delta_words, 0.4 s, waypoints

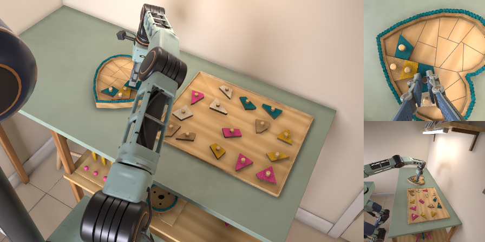R -144 918 998, -27 96 -1, -4 0 100, 12. Base. Camera 974, 3 75 66, 100 -4 0

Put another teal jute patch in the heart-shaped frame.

R down 2 open 15 B500500500
